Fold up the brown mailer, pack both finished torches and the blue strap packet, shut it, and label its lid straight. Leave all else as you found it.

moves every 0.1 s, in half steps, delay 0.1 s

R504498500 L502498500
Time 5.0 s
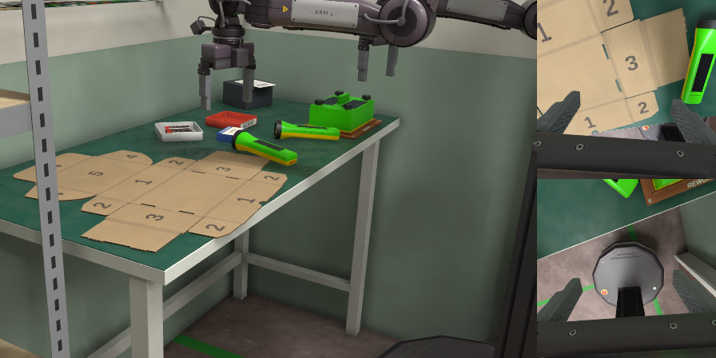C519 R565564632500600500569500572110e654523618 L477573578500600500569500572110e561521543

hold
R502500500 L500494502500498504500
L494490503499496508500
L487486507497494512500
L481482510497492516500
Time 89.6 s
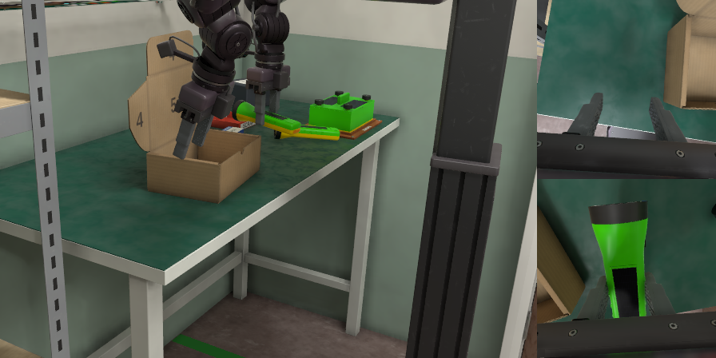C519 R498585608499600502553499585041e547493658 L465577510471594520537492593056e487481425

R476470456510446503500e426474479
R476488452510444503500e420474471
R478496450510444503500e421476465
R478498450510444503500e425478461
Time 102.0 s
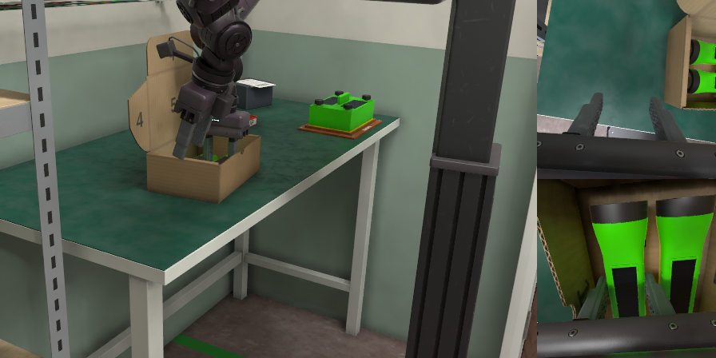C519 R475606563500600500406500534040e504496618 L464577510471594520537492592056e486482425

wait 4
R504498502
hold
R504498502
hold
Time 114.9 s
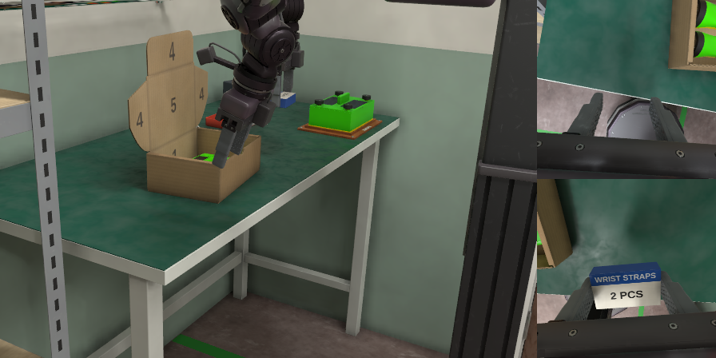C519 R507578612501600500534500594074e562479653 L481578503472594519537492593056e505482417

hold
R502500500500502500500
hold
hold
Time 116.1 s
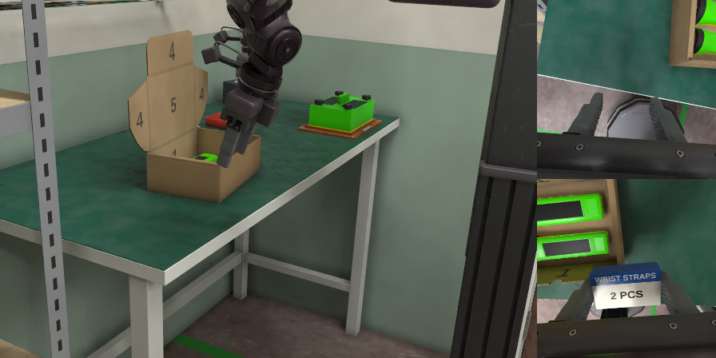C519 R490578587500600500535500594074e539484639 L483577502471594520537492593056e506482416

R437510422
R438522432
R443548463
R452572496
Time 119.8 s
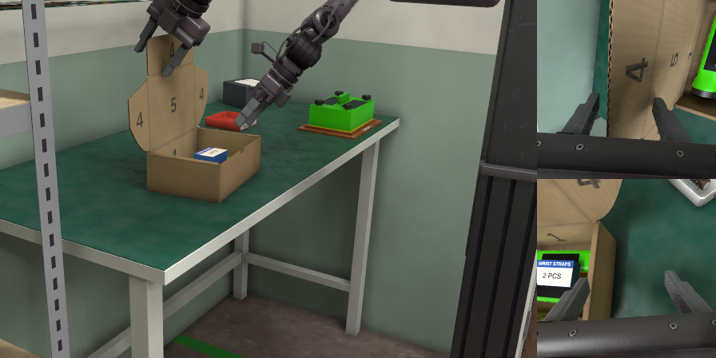C519 R485589603439579495520521596091e570489653 L440549564447583519578556471064e473484476

hold
hold
hold
hold
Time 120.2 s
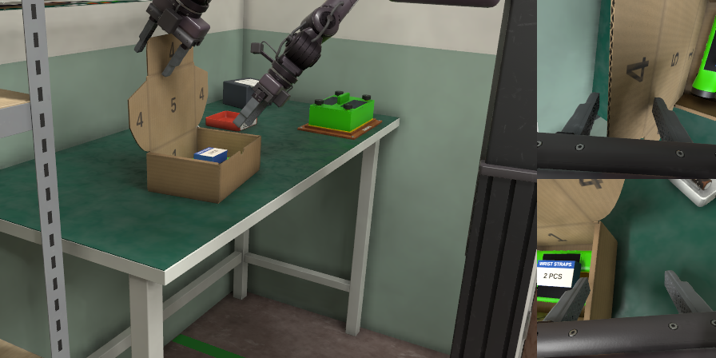C519 R484589603439579495520521596091e570489653 L440549563447583519578556471064e473484475

R502498496 L502498496
hold
hold
L500498496
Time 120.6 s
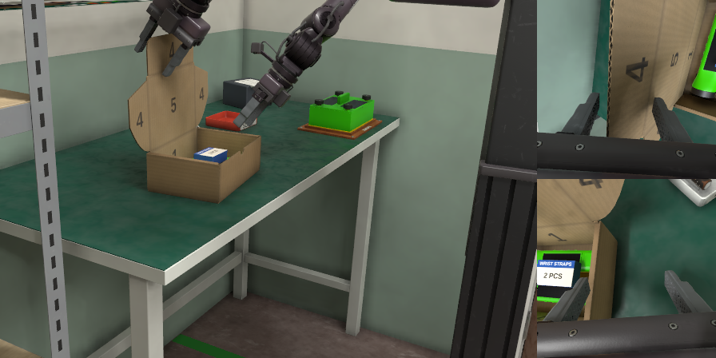C519 R484589603439579495520521596091e570489653 L440549563447583519578556471064e473484475

hold
R500504498 L504502496500500500462
R498514496 L508510497
R496522496500500502500 L511516495
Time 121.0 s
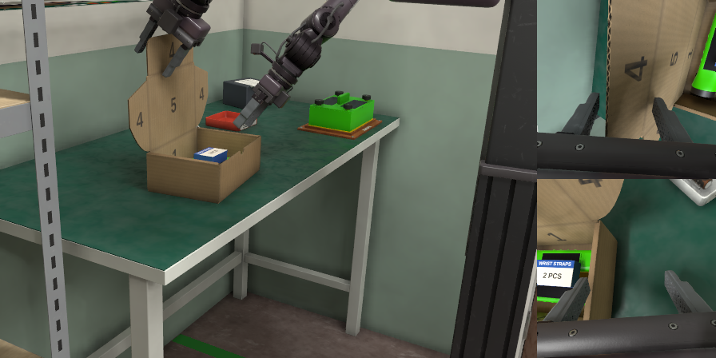C519 R484590603439579495520521596091e570489653 L440550563447583519578556471064e473484475

R498522496 L513518493
R502518500 L507516495502500504500
L492514501505500514500
L473510508511500529500
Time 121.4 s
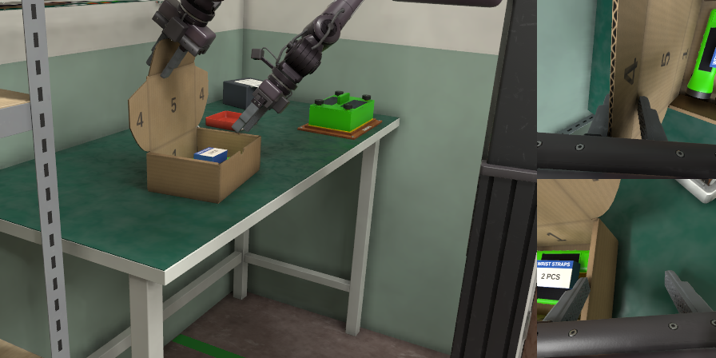C519 R484592602437578494519524595091e569491652 L442553563443580521575560472027e474486474

L465514513514500539500e498494480
L463516513516500546500e492472495
L463516513518500548500
L463516511518500548500
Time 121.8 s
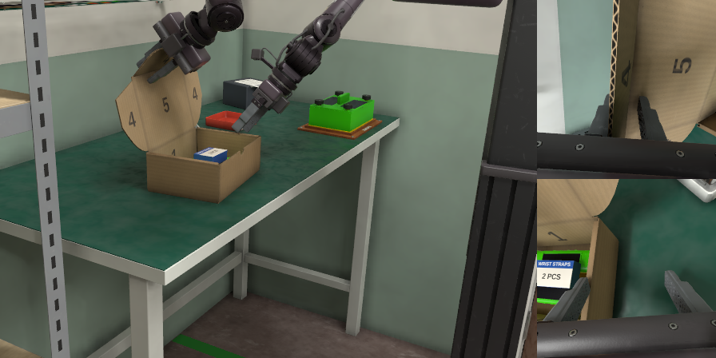C519 R484592602437578493519524595091e570491652 L435555566424559528555581480027e473484472

L461518509518500550500
L465514505516500544500
L480504502
hold
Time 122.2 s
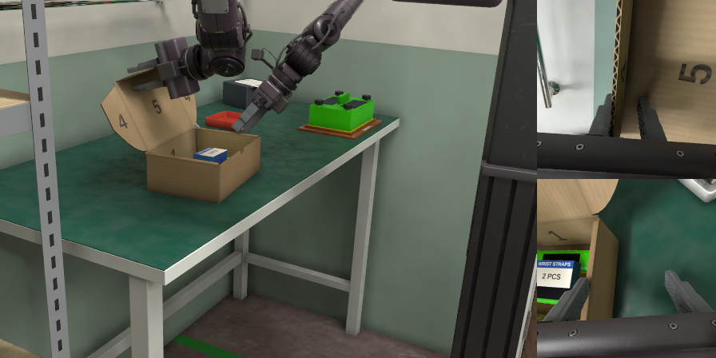C519 R484592602437577492519525595091e569491652 L429559568410530533528596490026e472475488

hold
R500498496500500500500 L498500496500500500500
hold
hold
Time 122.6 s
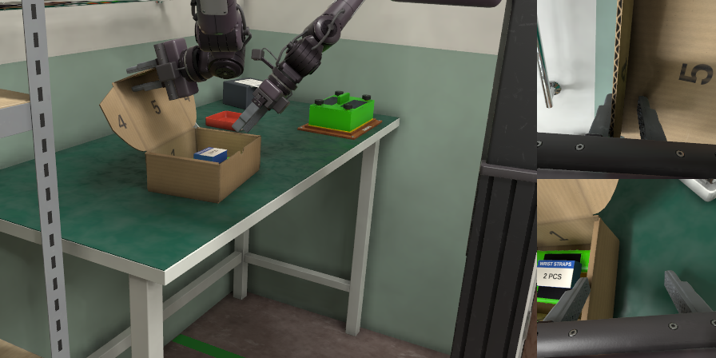C519 R483592602437577491519526595091e570491652 L429559568411530533528595490026e472475489

hold
R500500498
R500502498504500498500 L498500496502500504500
R502510500506500497500 L488504497505500516500
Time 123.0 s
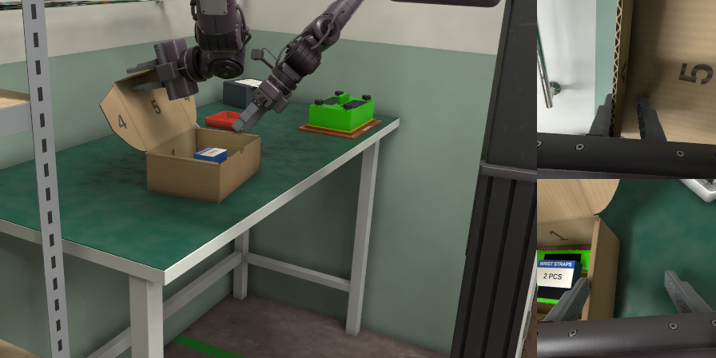C519 R484592602437577492519525595091e570491652 L429559568410529533528596490026e472475489

R504516500509500495500 L480508500508500525500e515516552
R504518500509500495500 L482504498507498517500e509520535
L490500495502498504500e502510504
L501496492495500488500
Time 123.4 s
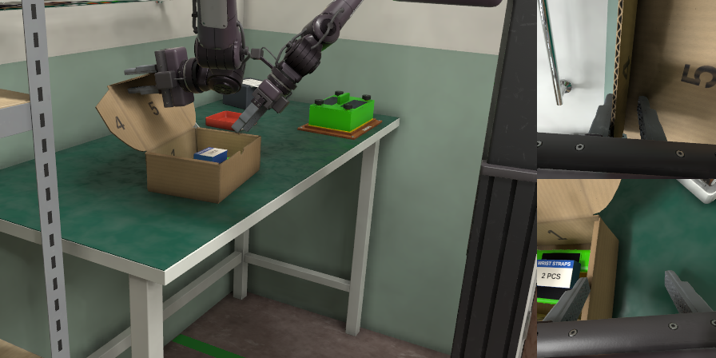C519 R484592602438578494519523595091e569491652 L427560568408518534517598494026e474477497

L511492491488500473500
L521488490485500463500e489506403
L525486490486500459500
L525486492486500457500
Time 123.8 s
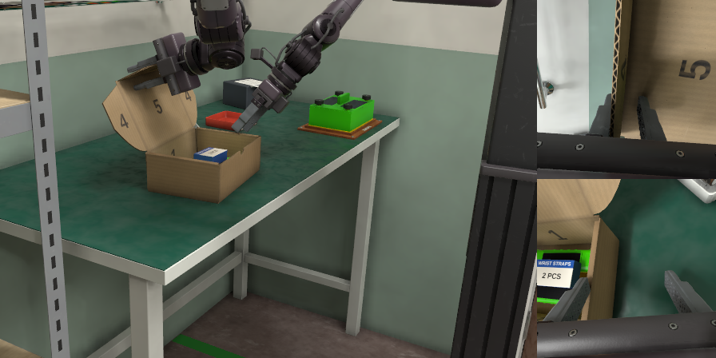C519 R484592602438578493519523595091e569491652 L431558567414541531538591486026e472477482

L523486492484502456500e519564444
L521488488484500458500e516554481
L521490488485500463500
L519492490489500467500
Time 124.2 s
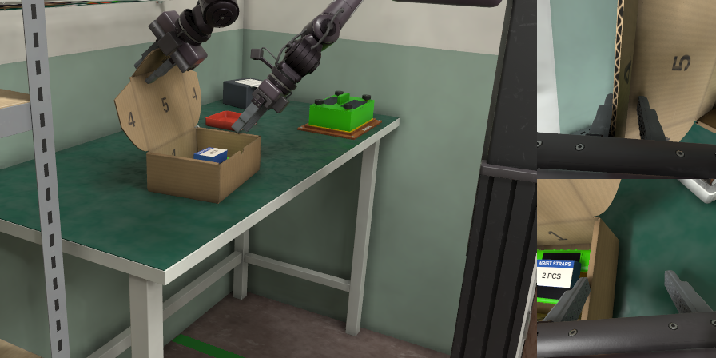C519 R484592602438578493519524595091e569491652 L436555564433570525565572476026e475490469

L501494464492498477500
L481496424
L469498403506494497500
R504516500 L469500401515486493500
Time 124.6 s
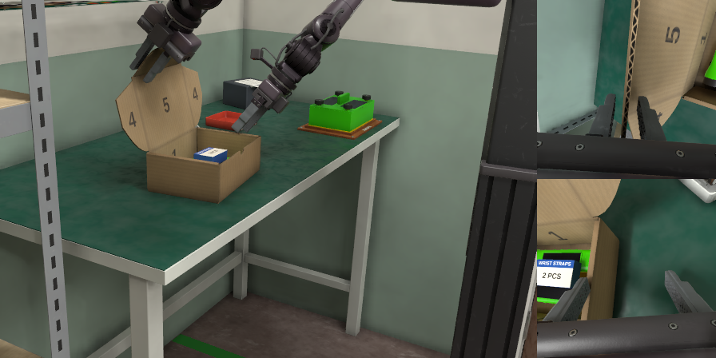C519 R484592602438578493518524595091e569491652 L435554553442579521575561474026e477492465

R504502502 L476504411523476488500
R503480506 L481510426534466483500
R496452522506502501500 L484512432538462481500
R486432545506502505500 L490510433538462481500
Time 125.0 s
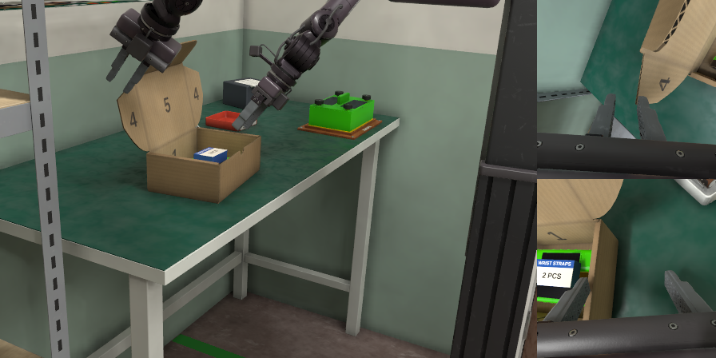C519 R483589603439579495519521596091e570490652 L429556535446580526583555503026e483490444

R480440564505500507500e523462514 L489512439538462481500e535490445
R473456578503500508500e519468510 L486518451540462482500e530492459
R468468585503500510500e519478508 L482524460538460481500
R466472587503500510500 L479526468538460481500
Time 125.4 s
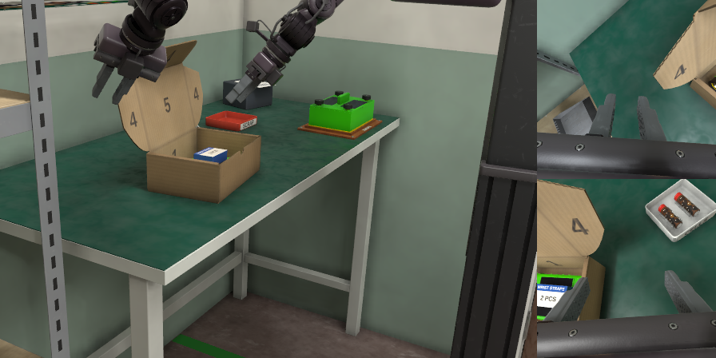C519 R478577618435576497519519596091e576482656 L426559522449579534583536543026e492488431

R457474580503500508500 L480528476538462481500
R446478569503500506500 L480530478538462481500
R445486549502500504500 L480532482538462481500
R453492530 L479532486538462481500
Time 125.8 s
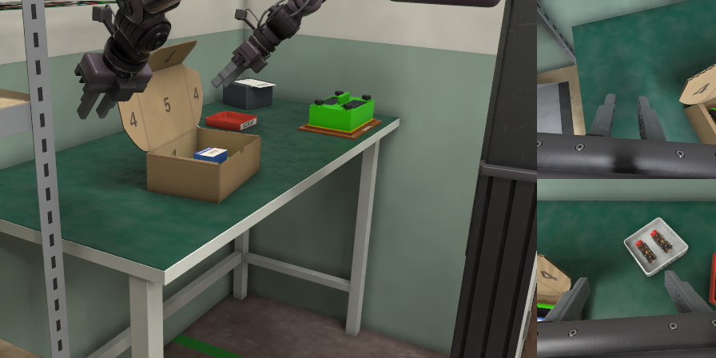C519 R467572635430572499517518597091e577480656 L420566517449576541569507572026e496490427

R471496513 L483528490533468485500
R490498503 L487520493525476488500
L496510498515486493500
L502502500
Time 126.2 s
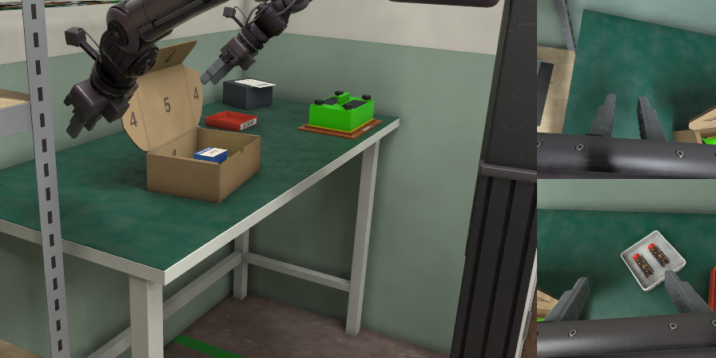C519 R461572638430572499517518597091e573481655 L416572515448572546550482585026e498494427

hold
hold
hold
hold
R496502498500500500519 L498502504500500500540
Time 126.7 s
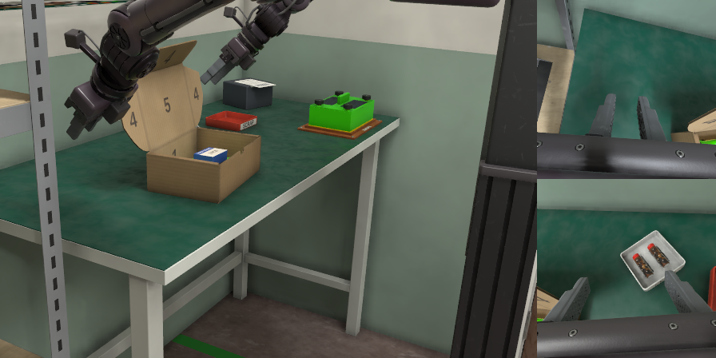C519 R462572638430571499517518597091e573481655 L416572515448571547550481585026e498495427

R488506495 L493506509500500500540
R481510492e465506491 L488510517500500500540
R475512490 L488512521500500500540
R473510488 L488510523498500500540
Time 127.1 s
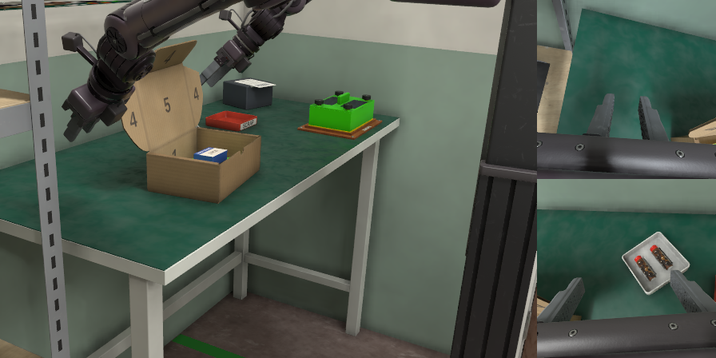C519 R458574637430572499517518597110e569482654 L414574518448571547550481585037e497497430

R479510484 L492508523500500500540
R486504483 L500504522500500500540
R491500483 L507502517500498500540
R497498486 L507498513500500500529
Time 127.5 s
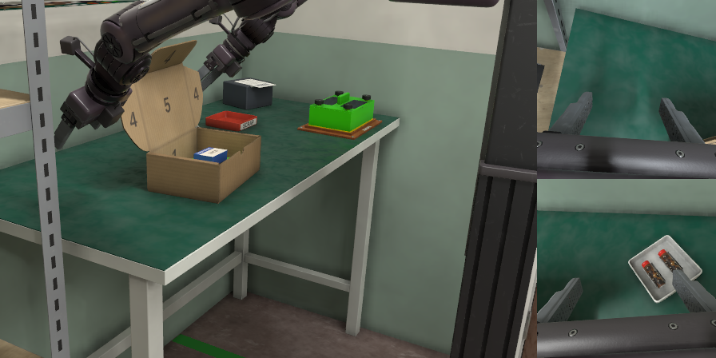C519 R453576634430572499517518597110e564484652 L412576523448572546549481585088e495500434

R499498488 L507498511
R497498486 L507498513500500500500
R495498484 L509498515e491500511
R500498480 L513498515
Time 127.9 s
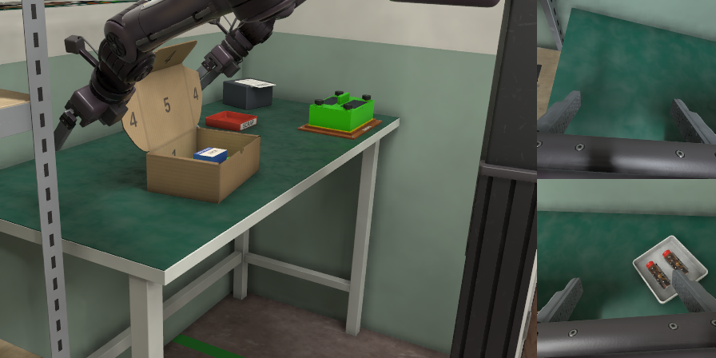C519 R452576631430572499518518597108e562484652 L413576525448572546549481585108e494500436

R504498476 L519496514
R510496473 L525494512
R517494469 L531494513
R525492464 L539492512
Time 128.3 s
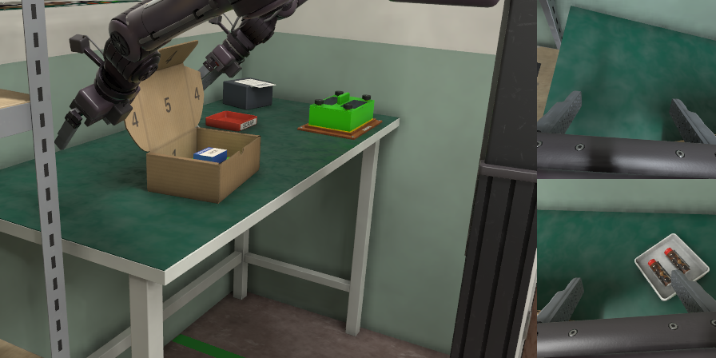C519 R454575630430572499518518597106e563484652 L416575525448572546549481585107e494499435

R530490461 L545490512
R528492458e502494502 L545492512
R523494466 L539492510
R511496463 L532494521
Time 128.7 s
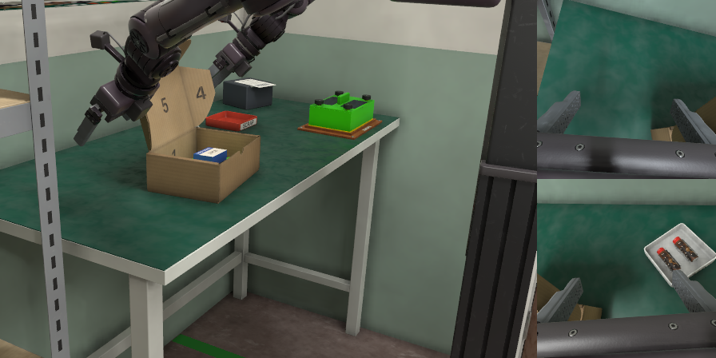C519 R460573623430571498517519597109e567483653 L425573527448572547550481585109e497498431

R500498460 L526498528
R493500463 L519500532
R491500469 L513500531
R492500475 L510498523
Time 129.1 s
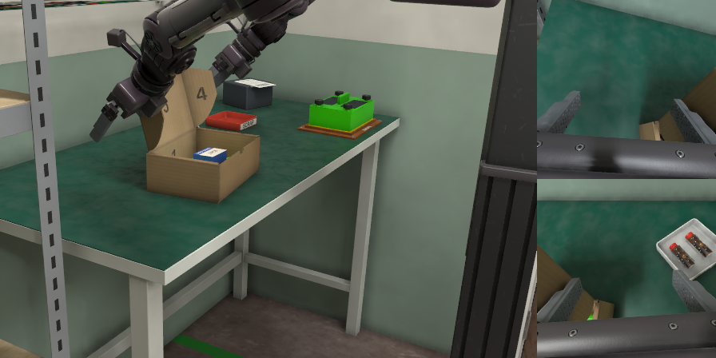C519 R459573614430572499517518597109e564484652 L429573534448572546549481585109e496501433

R498498482 L511498517
R507500487 L513500507
R515500485 L520500502
R526502482 L530502497
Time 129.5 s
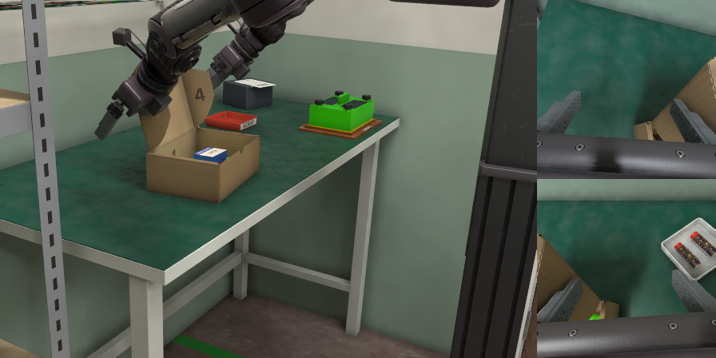C519 R459573613430571500518518597108e563485652 L431573535447572546549481585108e496502434

R534504481 L539502493
R540508478e510500503 L545508492
R544514478e510500503 L549514490
R544522476e508506501 L549522490
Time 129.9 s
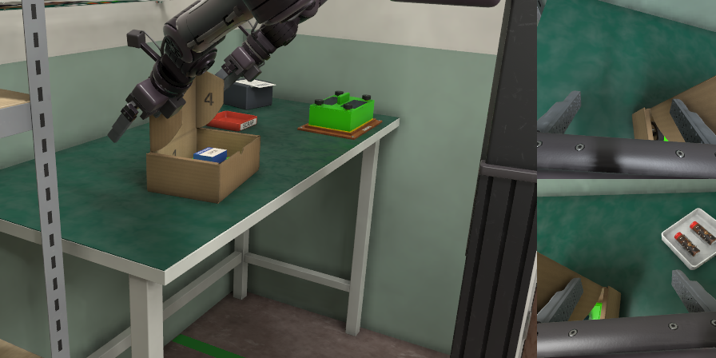C519 R466574610429571500518519597108e567485653 L438573532447571546548481585108e499500430

R542528478 L547528490
R540536480 L543536492e506504497
R534542481 L539542493
R530546483 L533546495
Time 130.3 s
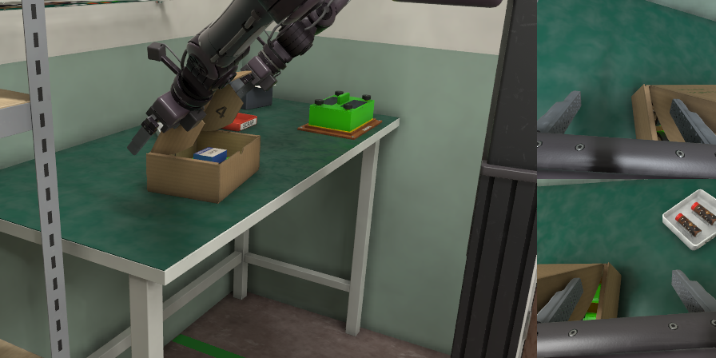C519 R475579607429571499518519596108e571486654 L447578529447571547549480585108e502500427

R521546486 L526546496
R513538489 L518540500
R509528491 L512530501
R506514499 L506516497
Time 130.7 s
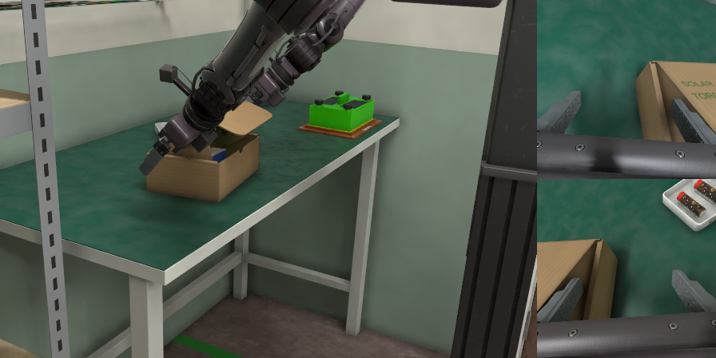C519 R480588605430571499518519597108e571491652 L452588527448571547549481585109e504503427

R507506507 L499506490
R507502515 L495502484
R509500517 L494498481
L497498486
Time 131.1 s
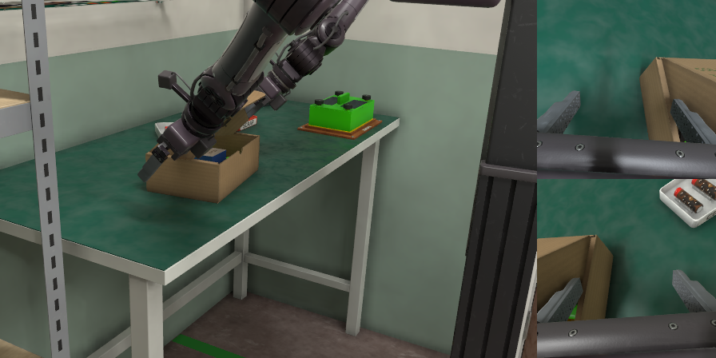C519 R481589607430572499517519597110e572491652 L451589525448572546549481585110e504502427

R504498502
hold
hold
L502498500
R502498500
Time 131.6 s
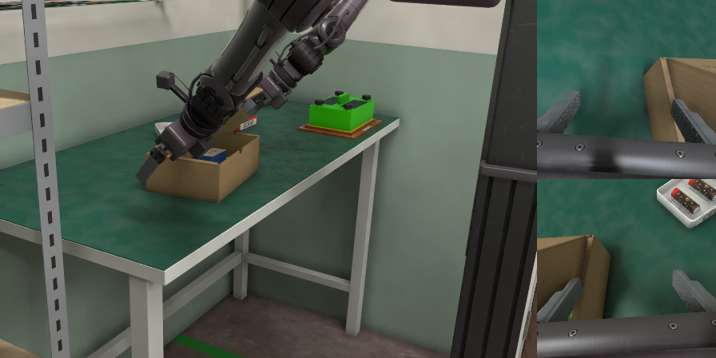C519 R481589608430572499517518597110e572490653 L451589524448572546549481585110e505501426

hold
R502498502
R502498502
Re492496499
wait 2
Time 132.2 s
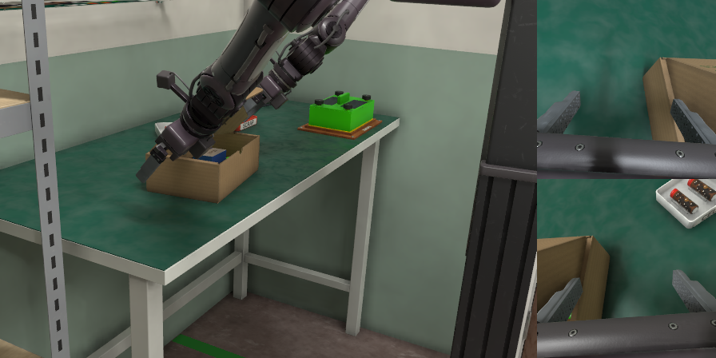C519 R481588608430572499517518597110e572490653 L451588524448572546549481585110e505501426

R507482513500500500460 L503502506
R514462525502496498460 L505506511500498500500
R518444520513480493460 L507514511
R520436504521466488460 L505522509
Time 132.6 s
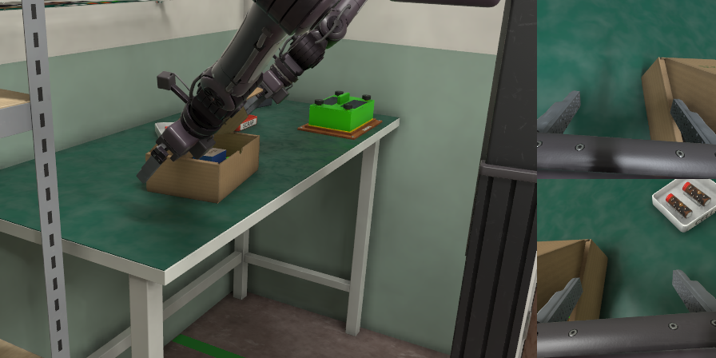C519 R482584611431572499516517597108e576486654 L451589525448572546549481585110e505503427

R519438492526460484463 L504522504
R516442483528456482500 L500518498
R512446481530456483500e484462505
R512448479530456483500e472462501
